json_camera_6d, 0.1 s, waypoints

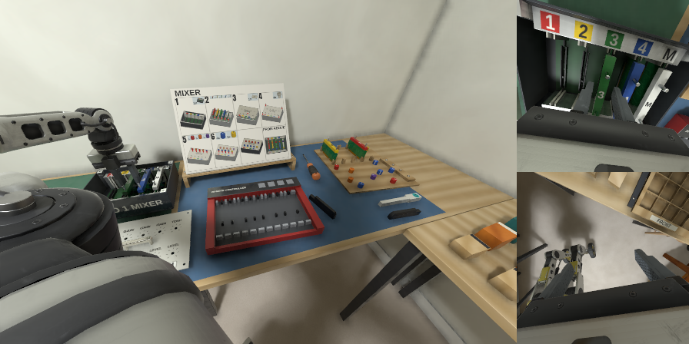R 475 259 5, 0 80 60, 77 39 -51, 110. L -434 28 582, 0 79 61, 97 -16 21, 34. Base. Head 40 37. Camera 457, 0 -80 -60
{"right": {"position": [0.475, 0.259, 0.005], "rotation": [0.644, -0.463, 0.609, 0.765, 0.389, -0.513], "gripper": 0.110}, "left": {"position": [-0.434, 0.028, 0.582], "rotation": [-0.260, -0.590, 0.764, 0.965, -0.156, 0.209], "gripper": 0.034}, "base": [0.000, 0.000, 0.000], "head": [0.699, 0.650]}

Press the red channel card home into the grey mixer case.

{"right": {"position": [0.474, 0.259, 0.006], "rotation": [0.643, -0.463, 0.609, 0.765, 0.389, -0.513], "gripper": 0.110}, "left": {"position": [-0.434, 0.028, 0.582], "rotation": [-0.262, -0.584, 0.768, 0.965, -0.160, 0.208], "gripper": 0.034}, "base": [0.000, 0.000, 0.001], "head": [0.690, 0.650]}
